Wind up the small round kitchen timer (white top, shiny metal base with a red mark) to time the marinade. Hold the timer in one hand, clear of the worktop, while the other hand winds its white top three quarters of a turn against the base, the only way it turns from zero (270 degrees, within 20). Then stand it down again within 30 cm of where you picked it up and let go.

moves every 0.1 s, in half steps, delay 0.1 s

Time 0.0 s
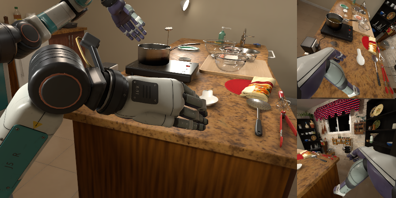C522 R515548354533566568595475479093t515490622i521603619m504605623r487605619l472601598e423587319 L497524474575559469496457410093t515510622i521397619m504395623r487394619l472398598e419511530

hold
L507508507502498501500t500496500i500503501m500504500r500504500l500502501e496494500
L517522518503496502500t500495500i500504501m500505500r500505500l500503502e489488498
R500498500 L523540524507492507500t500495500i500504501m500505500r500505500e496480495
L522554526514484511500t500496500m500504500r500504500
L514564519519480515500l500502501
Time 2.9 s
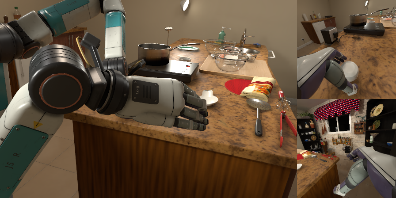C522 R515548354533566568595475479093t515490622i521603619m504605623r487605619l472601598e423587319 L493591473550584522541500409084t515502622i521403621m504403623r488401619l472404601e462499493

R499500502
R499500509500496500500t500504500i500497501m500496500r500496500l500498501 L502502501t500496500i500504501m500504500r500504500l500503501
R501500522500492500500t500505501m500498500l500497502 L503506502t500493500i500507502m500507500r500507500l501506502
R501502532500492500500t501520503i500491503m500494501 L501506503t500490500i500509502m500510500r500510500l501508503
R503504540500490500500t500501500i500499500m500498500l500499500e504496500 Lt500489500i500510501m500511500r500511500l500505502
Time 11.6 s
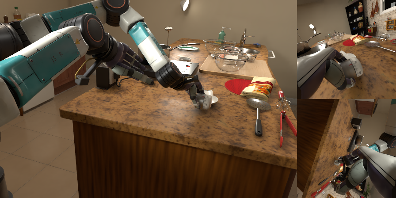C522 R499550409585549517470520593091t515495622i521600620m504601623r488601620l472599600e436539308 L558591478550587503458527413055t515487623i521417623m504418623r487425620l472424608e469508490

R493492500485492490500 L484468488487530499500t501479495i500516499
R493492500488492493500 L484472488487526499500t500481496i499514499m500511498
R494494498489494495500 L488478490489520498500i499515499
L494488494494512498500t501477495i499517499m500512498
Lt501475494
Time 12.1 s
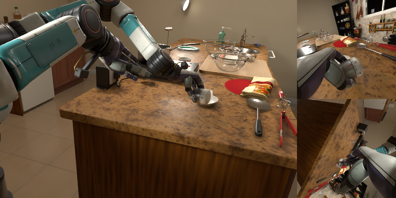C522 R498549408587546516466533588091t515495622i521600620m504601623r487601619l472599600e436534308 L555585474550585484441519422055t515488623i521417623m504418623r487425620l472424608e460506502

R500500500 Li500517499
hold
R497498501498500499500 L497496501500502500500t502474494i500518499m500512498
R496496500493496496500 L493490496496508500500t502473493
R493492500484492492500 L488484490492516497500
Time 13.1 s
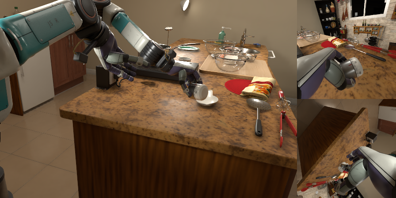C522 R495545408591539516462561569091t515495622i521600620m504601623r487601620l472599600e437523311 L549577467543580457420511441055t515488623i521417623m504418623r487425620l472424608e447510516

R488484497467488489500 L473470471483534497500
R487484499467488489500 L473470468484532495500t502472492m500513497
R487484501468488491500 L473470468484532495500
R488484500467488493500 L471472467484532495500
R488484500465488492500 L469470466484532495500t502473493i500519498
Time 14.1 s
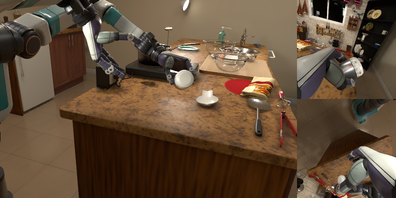C522 R489536408593534514465593508091t515495622i521600620m504601623r487601620l472599600e437501325 L531561447510557419401511496055t515488623i521417623m504418623r487425620l472424608e437505520

R488484500466488497500e492460531 L466472460483532494500t501477494i500517499
R488484500466488497500 L468472461484532492500t501476494
R489484498465488499500 L467472458484532492500t501475494i499518499m501513498
R489486498465488499500 L466474457484532492500
R491486499467486500500 L466474457485532490500t502474493i499519498
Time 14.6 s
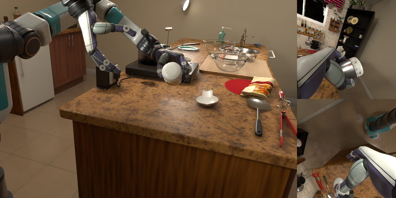C522 R486532407592537513468591472091t515495622i521600620m504601623r487601619l472599600e435491333 L521554435487544411405520524055t515487623i521417623m504418623r487425620l472424608e440506519

R490486501466486502500 L466474457485530490500t502473493i500520498m500514497
R491486499466486502500 L466474457486530491500t502472493
R493488500466486502500 L467474458486532491500t502473493
R494488498466486505500 L469474459486532489500t502474493i499519498m500513497
R494490498468486506500 L469476459486532489500t502475494i499518499
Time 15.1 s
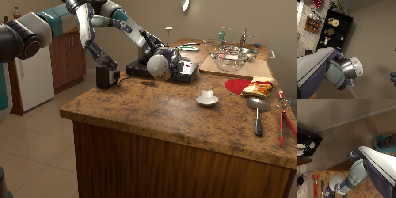C522 R484529407589544513472575440091t515495622i521600620m504601623r487601619l472599600e434485341 L512547423464535413418533547055t515488623i521417623m504418623r487425620l472424608e447507515

R494488501468484506500 L469476459486532489500
R494490501468482506500e485474528 L471478460488532490500
R497492501470484507500e472460530 L473480464489532488500t501474493
R498492499471484508500e478468527 L477482469490530489500t502472492i500520498
R500494500473484509500e490486520 L481484474492526490500t502471492i500521498m501514497
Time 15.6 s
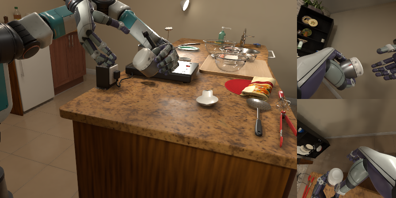C522 R483527407584553512479552417091t515495622i521600620m504601623r487601619l472599600e429478348 L503541414442531424440547565055t515488623i521417623m504418623r487425620l472424608e457507505

R503498499479488508500 L487490480494522491500t502470492
R502500501485490505500 L491494487495518492500t502471492
R501498503492494502500 L494494494
L497496498498502499500
R498498499 Lt502472492i499519498m500513497
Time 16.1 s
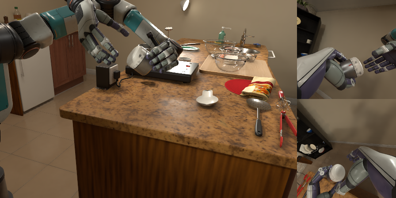C522 R483527408580559512484540410091t515495622i521600620m504601623r487601619l472599600e429478351 L501539411434531431452553570055t515488623i522418623m505418623r487425620l472424608e461506500

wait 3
Lt502474493
R497498501
Lt501475494i500518499
Lm500512498
Lt501476494
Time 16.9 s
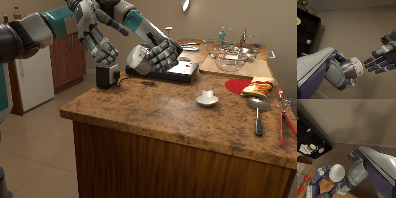C522 R483527407580558512484540410091t515495622i521600620m504601623r487601619l472599600e429477351 L501539411435531431451553570055t515488623i522417623m504418623r487425620l472424608e461506500

Lt502475494
R509506501t500503500i500497501m500497500r500497500l500498501 Lt502473493i499519498m500513497
R527518503501498503500t500506500i500494502m500493500r500493500l500495502
R540528504502496504500t500509500i500491502m500490500r500490500l500493503
R542530505t500511500i500490502m500489500r500490500l500494503 L500500500
R530524505t500511500i500489501m500489500r500489500e522526507
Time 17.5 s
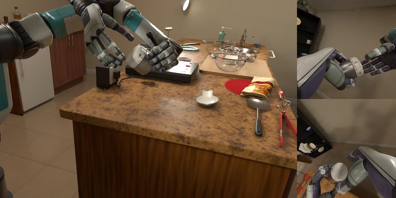C522 R490532408579560514484541410076t515502622i521593622m504593623r488593620l472593602e433482352 L501540411435531431451553570055t515488623i521417623m504418623r487425620l472424608e461507500

R516512505t500509500i500490501m500489500r500489500l501495502e516518505 Lt502475494i500518499
R506504502t500507500i500494500m500490500r500489500l501493502
Rt500506500i499500500m500495500r500496500l501491503
Rt500503499i500496500m500499499r500497500l500492502
Rt501521497i500486500m500494499 Lt502474493i499519498
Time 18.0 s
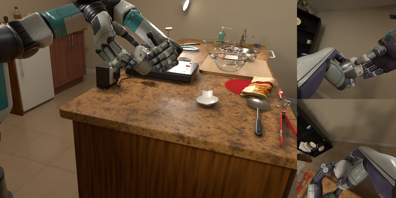C522 R493534409579560514485541410058t515511622i521584623m504582623r488579620l473583606e435484352 L501540411435531431451553570055t515488623i522417623m504418623r487425620l472424608e462506500

Rt503536490i500476498m500488497
Rt503540488i499475497m501486497 Lt502472492
Rt504542485i499471495m501482496r500499500 Lt502473493
Rr500496500l500496501
Lt502475494i500518499
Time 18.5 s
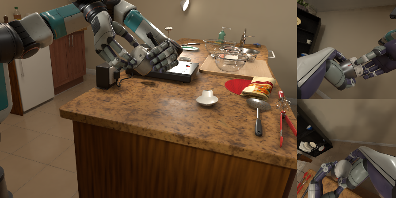C522 R493534409579560514485541410054t515514622i522583623m504582623r488577620l472579607e435484352 L501540411435531431451553570055t515488623i521417623m504418623r487425620l472424608e462506500

Rt504540486i498472496
R500500500509508501500t504538487i498473496m501483497
R500500500526520504500t503534489i498476497m501485497r500499500
R500500500547534508500t502530492i499478498m501486498
R499500497566550511500t502526493i499480498m501487498 Lt503473493i500519498
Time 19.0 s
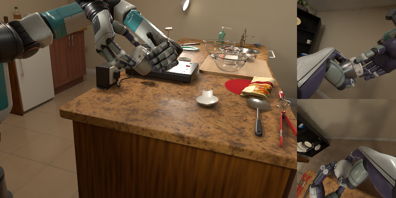C522 R493534409579559514471557423054t515513623i521583623m504582623r488574620l472576608e436487349 L501540411435531431451553570055t515488623i521417623m504418623r487425620l472424608e462506500

R499500497577558513500t502524494i499482499m501488498
R500500500581562514500t502522495e510536440
R500500500583562515500t501521495i499483499
R500500500583562515500t501522495i499482499m500488498 Lt502474494
R500500500583562515500t502528493i499480498m500487498e496550420
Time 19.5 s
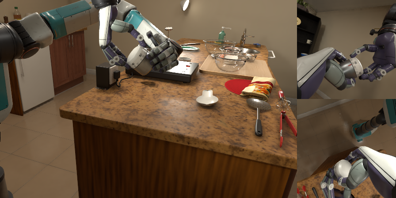C522 R493534409579559513440579507055t516513623i522583623m504582623r488574620l472576608e439498333 L501540411435531431451553570055t515488623i521417623m504418623r487425620l472424608e462506500

R500500500583560515500t502532490i498477497m500486497 Lt502476494i499517499m501512498
R498500499584560513500t503534490i498476497m501485497
R498500499584562513500e478552420
R500500500581560514500t502533490i499477497
R499500502577554513500t502532490m501486497 Lt502474493i500519498m501513497
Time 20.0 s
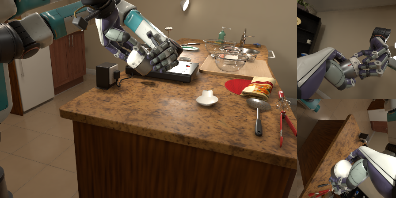C522 R493534409579559512462533586054t516513623i521583623m504582623r488574620l472576608e434511311 L501540411435531431451553570055t515488623i521417623m504418623r487425620l472424608e462506500

R499502502572552513500t502529492i499479498
R499502502569550511500t501527493m501487498
R499502502565546510500t501526493i499480498
R498502503566548511500t501525494i499481499m501488498e510606492
R498502503574554511500t501524494
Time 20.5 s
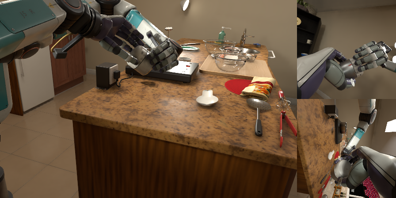C522 R493535409579560513507470595054t516513623i522583623m504582623r488574620l472576608e432529303 L501540411435531431451553570055t515488623i521417623m504418623r487425620l472424608e461506500

R501500503580558513500
R501498503582562512500t502526493i499480498
R501498503582564512500t502530492i499478498m501486498 Lt503475494i500517499m500512498
R501498503582564512500t502532491i499477497m501485497
R500498500582564512500
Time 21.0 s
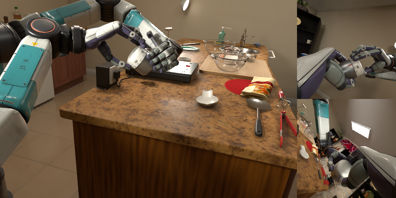C522 R493535409579560514555422531054t515513623i522582623m504582623r488574620l472576608e438566323 L501540411435531431451553570055t515488623i522417623m504418623r487425620l472424608e462506500

R500498500582564512500e515568630
R499498502574556511500t502530491i498478497m501486497e518520602
R499500502557544508500t502529492i498480498m500487497e523482562
R500500500536528504500t502527493i498481498e519476533
R500498500515514502500t502526494m501488498
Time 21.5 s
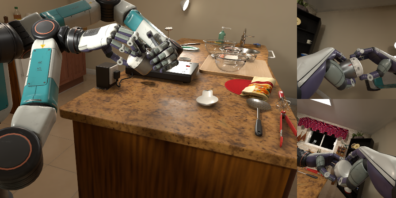C522 R493535409579559514559431459054t515513623i521582623m503582623r488574620l472576608e443572345 L501540411435531431452553570055t515488623i522417623m504418623r487425620l472424608e462507500

Rt502525494i499482499
Rt502524494
hold
Rt502526493i498481498 Lt502487498i500509500m500507499
Rt502530492i498478498m501486498 L499498502t499500500i501500500m500500499
Rt502531491m501486497 Lt500501500i500499500m500499500r500499500l500499500
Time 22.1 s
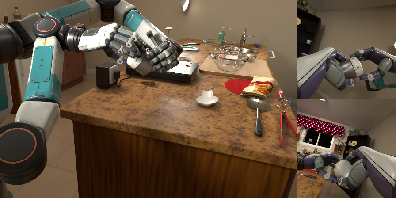C522 R493535409579560513559432457054t516513623i521583623m504582623r488574620l472576608e443571346 L501540411435531431452553570056t515488623i522417623m504418623r487425620l472424608e461507500

hold
Lt501500500i500499500m500499500r500498500l500498500
Lt501501500i500499500m500499500r500498500l500498500
Lt501505499i500495500m500495500r500494500l500495499
Lt501509499i500493500m500493500r501488500l500489497
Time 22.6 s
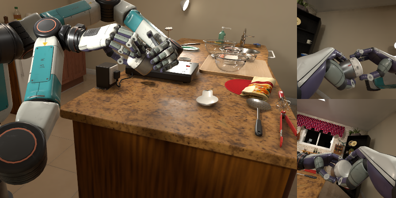C522 R493535409579560513559432457054t516513623i521583623m504582623r488574620l472576608e443571346 L501539411435531431451553570061t515490623i522414623m504415623r487422620l472422607e461507500

L500498500t500509499i499492499m500490500r501482499l501489497
Rt501530492i499479498 L503498502t500508500i499492498m500490500r500484499l500488496
L508496510t500505500l500492497
L516490520i500497499m500497500l499493497
R494496501499496502500e502492494 L529484533l500496498
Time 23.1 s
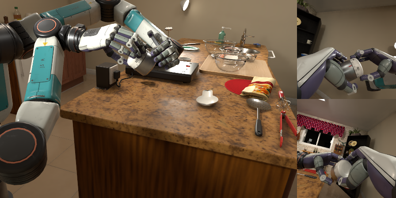C522 R493535409579560513559432457054t515513623i521582623m504582623r488574620l472576608e443571346 L503539412435531431451553570084t515502622i521403621m504402623r487402619l472406602e461507500

R489494502495490504500t502529492i499480498m501487498e504482486 L542478546
R489496507491486506500e507474478 L553476555
R491500514488482511500e509466475 L557474560
R495506523487476513500t502528492e509462475 L551474554
R497512527486474515500e507470478 L540478542
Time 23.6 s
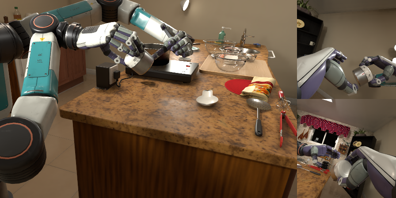C522 R491535412573566518568433470054t515513623i522582623m504582624r488574620l472576608e445564340 L516532426435531431451553570085t515503622i521403621m504402623r487402619l472403601e465508497

R500518531483474515500t501527493i499481498m501488497e504484490 L523486527
R503522537483474515500e501494498 L509494513
R505528541485472516500 L501498503
R507530542485472516500e503494502
R508532543484472514500t501526493i498482498e508472495
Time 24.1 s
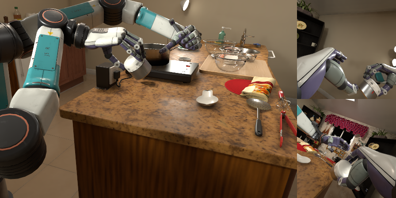C522 R492542422556580523582443499054t516513623i522582623m504582623r488574620l472576608e446561340 L520530431435531431451553570085t515503622i521403621m504402623r487402619l472403601e466509495

R509536546484474514500t501525494e508470498
R511538547485474516500e508470503
R511540547485472516500m501489498e510458499
R511542547484472514500t501524494i499482499e512446500
R513544546484474514500e511440505
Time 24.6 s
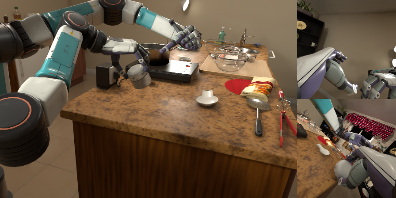C522 R494554435537590522586458529055t516513623i521582623m504582623r488574620l472576608e449550340 L521530431435531431451553570085t515503622i521403621m504402623r487402619l472403601e466509495

R512546548485474516500e510438514
R512548545485472516500t501527493i499481498m501488498e509440520
R513550544486472515500t502530492i499479498m501487498e508444529
R514550542484474514500t502531491e507446538
R513552539483474515500e506466546
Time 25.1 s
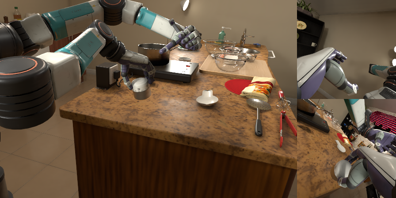C522 R497568447518597515580477555054t516513623i522582623m504582623r488574620l472576608e451534347 L521530431435531431451553570085t515503622i521403621m504402623r487402619l472403601e466509495

R511554538485472516500t502530492e504494550
R510552532486474515500t501529492
R508550524488478511500 L498498499
R505546518490482508500t501527492i498480498
R502542511491488506500
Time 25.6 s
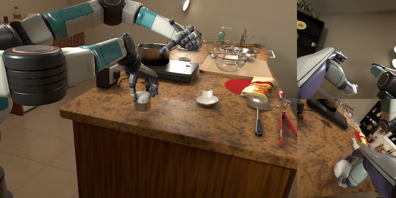C522 R499583456503600503566496575054t516513623i522582623m504582623r488574620l472576608e452537360 L520530431435531431451553570085t515503622i521403621m504402623r487402619l472403601e466509495

R500532504495492504500t501526493i498481498
R499522502
R500512500
hold
Rt501525494m501488498
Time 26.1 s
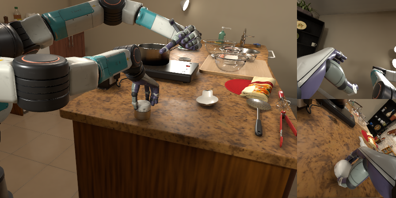C522 R500590457500600500562500578054t516513623i521583623m504582623r488574620l472576608e452540362 L520530431435531431451553570085t515503622i521403621m504402623r487402619l472403601e466509495

Rt501524494i499482499
hold
Rt500513498i499491500m500494499
R498502499t499500500i500499500m500499500
Rt500499500i499500500m500501500r500501500l500501500
Ri500501500
Rt500499500m500501500r500502500l500502500
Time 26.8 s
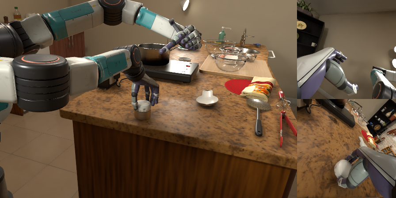C522 R500590457500600500562500578058t516511623i521585623m504584624r488574620l472576607e452540362 L520530431435531431451553570085t515503622i521403621m504402623r487402619l472403601e466509495

Rt500499500i500501500r500502500l500502500
Rt500495500i500504500m500505500r500506500l500505499
Rt499492499i499508499m500508499r500511500l500511497
Rt499491499i500509498m500509499r500516500l500515496
Rt499491499i500509498m500509499r500515500
R498488499501500498500t500494500m500507500r500511499l500508497
